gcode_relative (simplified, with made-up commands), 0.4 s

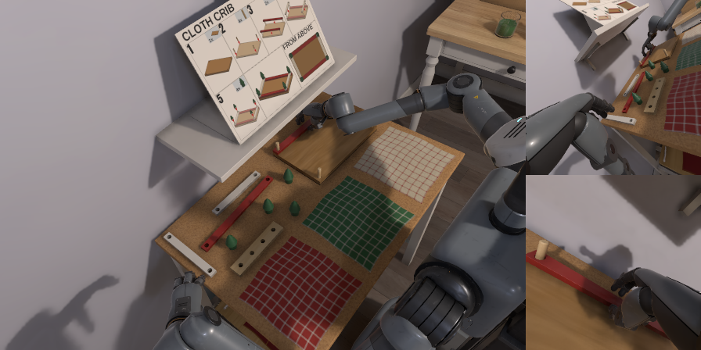R 734 -231 32, 12 0 -99, 98 -14 12, 32, tips 16 48 119, 28 95 123, 6 97 124, -13 38 60. L 483 488 147, 20 -16 -97, -78 57 -26, 96, tips 17 13 122, 29 -106 123, 6 -107 125, -18 -107 121. Base. Camera 65 584 1058, 49 -41 -77, -72 -69 -9

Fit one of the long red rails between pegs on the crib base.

T1 G91 G1 X-0.3 Y-0.7 Z-0.1 A0.0 B0.0 C0.0 S12.9
T1 M100 (thumb) 10.5 13.5 -5.2
T1 M100 (index) -0.1 -0.1 1.1
T1 M100 (middle) 0.0 -2.4 0.1
T2 G91 G1 X0.5 Y-0.5 Z-0.1 A0.2 B-0.2 C-0.3 S96.0
